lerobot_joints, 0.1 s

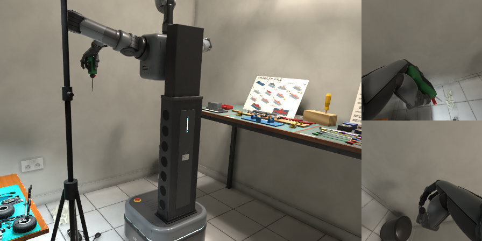R joints 81 83 -95 138 37 -72 84, 523 -201 1001, 9 -23 -97, 100 1 9, 0, tips 17 35 108, 24 53 109, 6 45 65, -13 42 58. L joints 67 105 -56 127 -105 71 -114, 475 277 1077, 1 1 -100, -94 -33 -1, 35, tips 18 -18 123, 26 -70 124, 6 -69 125, -16 -87 121. Torso joints 661. Base. Camera -1248 925 1135, 76 -62 -21, -62 -78 5
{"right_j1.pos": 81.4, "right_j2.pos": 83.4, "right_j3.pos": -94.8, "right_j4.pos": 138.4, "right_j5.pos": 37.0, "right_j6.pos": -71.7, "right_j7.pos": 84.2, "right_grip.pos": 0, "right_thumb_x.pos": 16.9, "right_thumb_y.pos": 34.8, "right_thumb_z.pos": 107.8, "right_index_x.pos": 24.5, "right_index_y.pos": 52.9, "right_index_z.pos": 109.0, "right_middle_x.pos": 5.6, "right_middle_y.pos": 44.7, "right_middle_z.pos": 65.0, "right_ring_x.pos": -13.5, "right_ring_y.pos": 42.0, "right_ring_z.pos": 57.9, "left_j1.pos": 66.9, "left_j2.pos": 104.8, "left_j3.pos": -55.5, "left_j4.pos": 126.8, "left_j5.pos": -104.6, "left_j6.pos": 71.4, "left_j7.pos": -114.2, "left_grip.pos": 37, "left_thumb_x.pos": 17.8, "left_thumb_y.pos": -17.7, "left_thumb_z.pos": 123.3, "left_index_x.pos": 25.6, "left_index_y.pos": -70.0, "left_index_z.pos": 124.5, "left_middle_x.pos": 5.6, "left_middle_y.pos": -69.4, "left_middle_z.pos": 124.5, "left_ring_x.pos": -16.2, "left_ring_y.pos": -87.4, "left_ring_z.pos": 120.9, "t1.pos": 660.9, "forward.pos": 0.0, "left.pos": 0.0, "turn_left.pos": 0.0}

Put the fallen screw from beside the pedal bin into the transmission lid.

{"right_j1.pos": 81.4, "right_j2.pos": 82.8, "right_j3.pos": -94.8, "right_j4.pos": 137.4, "right_j5.pos": 37.3, "right_j6.pos": -71.4, "right_j7.pos": 83.8, "right_grip.pos": 0, "right_thumb_x.pos": 18.4, "right_thumb_y.pos": 39.8, "right_thumb_z.pos": 105.8, "right_index_x.pos": 24.5, "right_index_y.pos": 49.8, "right_index_z.pos": 107.2, "right_middle_x.pos": 5.6, "right_middle_y.pos": 44.8, "right_middle_z.pos": 64.9, "right_ring_x.pos": -13.3, "right_ring_y.pos": 42.2, "right_ring_z.pos": 58.6, "left_j1.pos": 66.9, "left_j2.pos": 103.7, "left_j3.pos": -55.6, "left_j4.pos": 125.7, "left_j5.pos": -104.8, "left_j6.pos": 71.9, "left_j7.pos": -114.5, "left_grip.pos": 21, "left_thumb_x.pos": 22.0, "left_thumb_y.pos": -55.1, "left_thumb_z.pos": 111.2, "left_index_x.pos": 23.7, "left_index_y.pos": -46.3, "left_index_z.pos": 116.3, "left_middle_x.pos": 5.6, "left_middle_y.pos": -55.0, "left_middle_z.pos": 119.2, "left_ring_x.pos": -16.2, "left_ring_y.pos": -87.1, "left_ring_z.pos": 120.9, "t1.pos": 661.0, "forward.pos": -17.7, "left.pos": 0.0, "turn_left.pos": 0.0}
